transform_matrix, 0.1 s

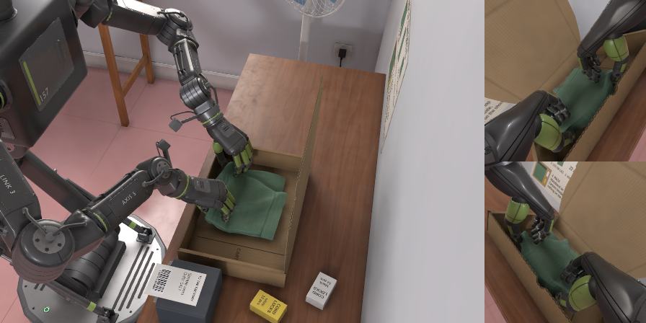R 482 -46 43, 10 10 -99, 92 38 13, 23, tips 15 27 125, 21 64 125, 4 65 125, -13 64 121, -28 66 109. L 485 90 43, 11 -8 -99, -92 38 -13, 24, tips 14 -26 124, 21 -65 125, 4 -66 125, -13 -64 121, -28 -66 109. Base. Camera 739 -769 1041, -17 66 -73, 97 25 0
right matrix: -0.386 0.917 0.102 0.482 0.921 0.376 0.100 -0.046 0.054 0.132 -0.990 0.043; gripper: 0.023; thumb: 0.015 0.027 0.125; index: 0.021 0.064 0.125; middle: 0.004 0.065 0.125; ring: -0.013 0.064 0.121; little: -0.028 0.066 0.109
left matrix: -0.385 -0.917 0.109 0.485 -0.922 0.377 -0.084 0.090 0.036 -0.133 -0.990 0.043; gripper: 0.024; thumb: 0.014 -0.026 0.124; index: 0.021 -0.065 0.125; middle: 0.004 -0.066 0.125; ring: -0.013 -0.064 0.121; little: -0.028 -0.066 0.109
base: 0.000 0.000 0.000

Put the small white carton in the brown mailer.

right matrix: -0.386 0.917 0.102 0.482 0.921 0.377 0.100 -0.045 0.053 0.133 -0.990 0.045; gripper: 0.030; thumb: 0.015 0.024 0.124; index: 0.021 0.070 0.125; middle: 0.004 0.070 0.125; ring: -0.013 0.070 0.121; little: -0.028 0.073 0.109
left matrix: -0.384 -0.918 0.099 0.485 -0.922 0.377 -0.086 0.090 0.042 -0.125 -0.991 0.045; gripper: 0.031; thumb: 0.015 -0.023 0.124; index: 0.022 -0.070 0.125; middle: 0.004 -0.070 0.125; ring: -0.013 -0.070 0.121; little: -0.027 -0.072 0.109
